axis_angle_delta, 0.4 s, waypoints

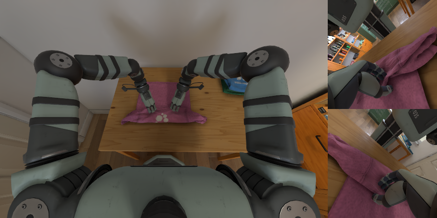R 443 -81 16, 0 0 -100, -87 50 0, 24, tips 13 22 104, 18 57 105, 4 58 105, -11 57 102. L 434 88 17, -1 -1 -100, 85 52 -1, 25, tips 13 -20 105, 18 -58 105, 4 -58 105, -10 -58 102. Base. Head 0 60. Camera 121 0 562, 50 0 -87, 0 -100 0

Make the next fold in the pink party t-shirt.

right position: -0.3 0.2 0.0; gripper: 0.0; thumb: 0.2 1.9 -0.5; index: -0.1 -1.2 -0.2; middle: 0.0 -0.6 -0.2; ring: 0.0 -0.6 0.0
left position: -0.3 -0.2 -0.3; rotation: 0.61 -0.76 0.22 0.3; gripper: 0.0; thumb: 0.2 -2.0 -0.6; index: 0.0 1.2 -0.3; middle: 0.0 0.6 -0.1; ring: 0.0 0.6 0.0
base: 0.0 0.0 0.0
